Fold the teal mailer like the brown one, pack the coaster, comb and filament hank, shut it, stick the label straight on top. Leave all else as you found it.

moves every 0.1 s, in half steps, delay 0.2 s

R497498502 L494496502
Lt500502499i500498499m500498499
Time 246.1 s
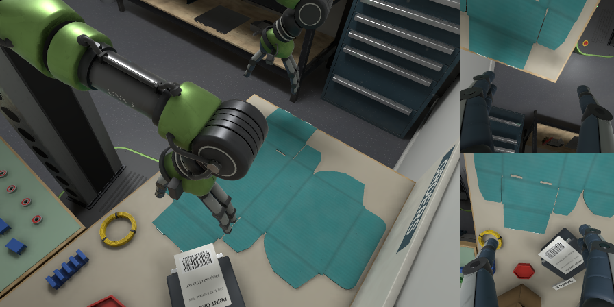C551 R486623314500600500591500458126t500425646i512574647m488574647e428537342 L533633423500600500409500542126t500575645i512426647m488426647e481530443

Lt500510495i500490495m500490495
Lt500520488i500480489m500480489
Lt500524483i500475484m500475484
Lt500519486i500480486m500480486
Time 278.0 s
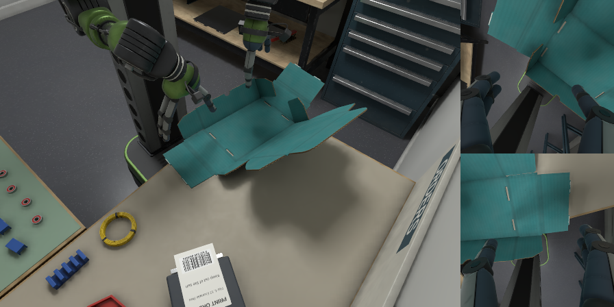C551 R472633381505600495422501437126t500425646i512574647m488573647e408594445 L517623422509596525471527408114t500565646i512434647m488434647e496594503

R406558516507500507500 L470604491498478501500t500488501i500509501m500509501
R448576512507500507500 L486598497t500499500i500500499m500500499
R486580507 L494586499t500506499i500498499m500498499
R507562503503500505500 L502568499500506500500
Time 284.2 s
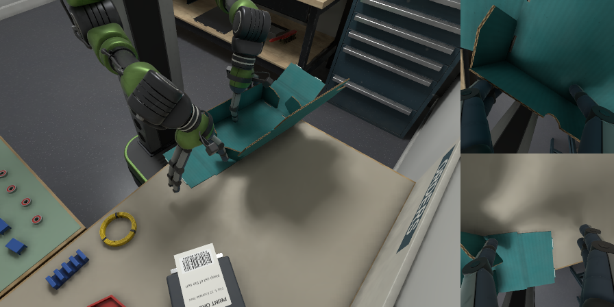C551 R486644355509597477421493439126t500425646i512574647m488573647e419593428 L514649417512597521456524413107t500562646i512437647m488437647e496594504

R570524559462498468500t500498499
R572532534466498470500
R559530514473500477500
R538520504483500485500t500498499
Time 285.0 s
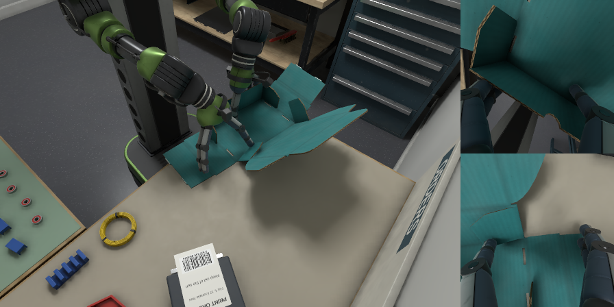C551 R502648366529583453420495441126t500424645i512574647m488573647e410594441 L514649417512597522456524413107t500562646i512437647m488437647e496594504

R532484520524498515500t500501501
R519490514517498511500
R507494507
hold
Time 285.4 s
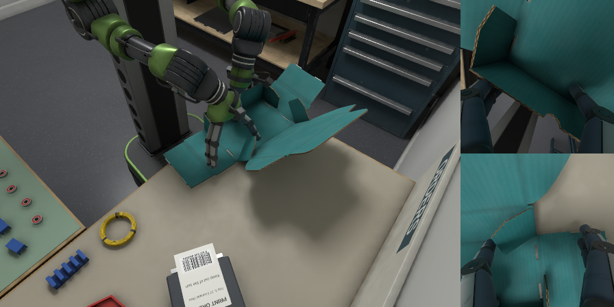C551 R507646369523591465421496439126t500424645i512574647m488573647e416594435 L514649417511597522456524413107t500562646i512437647m488437647e496594504

hold
hold
hold
R500500500
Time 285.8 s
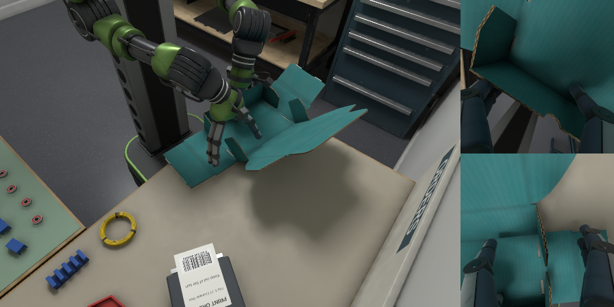C551 R507646370522591466421496439126t500424646i512574647m488573647e416594435 L514649417512597521456524413107t500562646i512437647m488437647e496594504

hold
hold
R502500496504500499500t500507500i500493500m500494500
R503500493506498498500t500512500i500488500m500489500
R505502490509498499500t500511500i500489500m500489500
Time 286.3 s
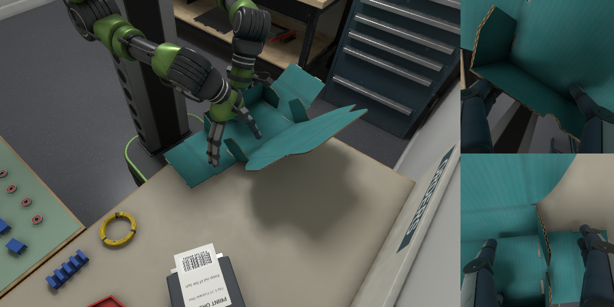C551 R507646370522591466421496439126t500425646i512574647m488573647e417594435 L514649417512597521456524413107t500562646i512437647m488437647e496594504

R506502487510498501500t500511499i500490499m500490499
R506502487512498500500t500511499i500489499m500490499
R506502487512498500500t500511500i500489500m500490500
R507500488512498500500t500512500i500488500m500489500
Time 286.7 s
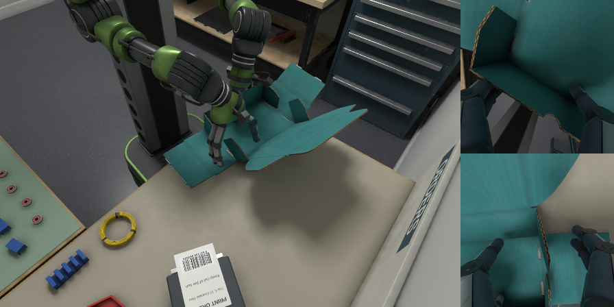C551 R508646368523593471422500438104t500439646i512560647m488559647e419594432 L514649417512597521456524413107t500562646i512437647m488437647e496594504

R505502490510498501500t500513500i500487500m500488500
R504502488510498501500t500512500i500488500m500489500
R505502490510498501500t500512500i500488500m500488500
R504500492t500512500i500488500m500488500
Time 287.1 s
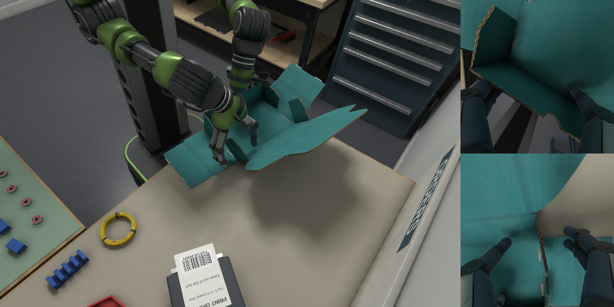C551 R509646366523594476422503437079t500451646i512547647m488548647e421593429 L514649417511597521456524413107t500562646i512437647m488437647e496594504

Rt500512500i500488500m500488500
R499498498502500499500t500512500i500488500m500488500
Rt500510500i500489500m500488500
Rt500506499i500495499m500495499
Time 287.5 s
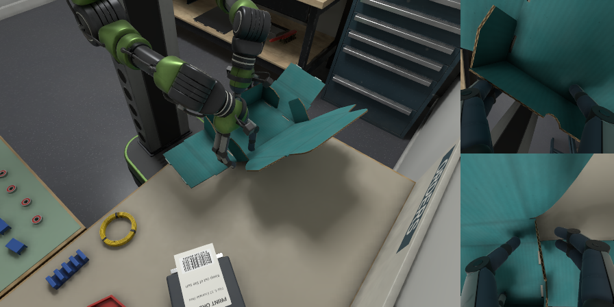C551 R510647365523595481423506437048t500467646i512532647m488533647e423593427 L514649417511597521456524413107t500562646i512437647m488437647e496594504

R500500500t500503500i500497500m500497500
Rt500505499i500496499m500496499
Rt500511500i500492501m500492501
Rt500516497i500484495m500484495
